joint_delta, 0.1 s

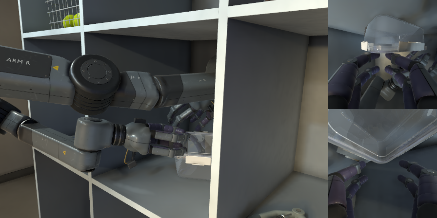R joints 71 30 -33 24 -103 97 2, 807 -320 115, 7 59 -81, -97 23 9, 85, tips 22 -52 176, 22 52 176, -22 52 176, -22 -52 176. L joints 49 -16 -88 64 -32 -53 -2, 645 -431 115, 87 -46 -19, 47 88 1, 13, tips 22 16 176, 22 -16 176, -22 -16 176, -22 16 176. Torso joints 522. Camera 57 -897 367, 72 66 -20, 68 -74 1

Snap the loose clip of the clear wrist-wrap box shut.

R497495498484500490487501t500500500i500500500m500500500r500500500 L498498498494506503498503t501499500i500497501m500500500r500500500
